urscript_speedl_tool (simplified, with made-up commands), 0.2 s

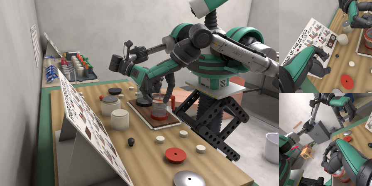R 103 252 821, 93 32 19, 20 1 -98, 0, tips 18 35 106, 19 51 108, 6 45 64, -10 42 57, -22 42 52. L 60 242 582, 0 100 0, 96 0 -29, 30, tips 15 -24 124, 24 -69 125, 6 -69 125, -10 -40 66, -21 -39 60. Base. Camera 466, 0 36 93, 100 -1 0

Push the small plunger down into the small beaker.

right: speedl(in_tool([-0.047, 0.002, 0.015, 0.00, 0.00, 0.00]), a=5)
right: rq_move(254)
right: set_thumb([0.000, 0.000, 0.000])
right: set_index([0.000, 0.000, 0.000])
right: set_middle([0.000, 0.000, 0.000])
right: set_ring([0.000, 0.000, 0.000])
right: set_little([0.000, 0.000, 0.000])
left: speedl(in_tool([0.000, 0.000, 0.000, 0.00, 0.00, 0.00]), a=5)
left: rq_move(175)
left: set_thumb([0.000, 0.000, 0.000])
left: set_index([0.000, 0.000, 0.000])
left: set_middle([0.000, 0.000, 0.000])
left: set_ring([0.000, 0.000, 0.000])
left: set_little([0.000, 0.000, 0.000])
set_base([0.000, 0.000, 0.00])
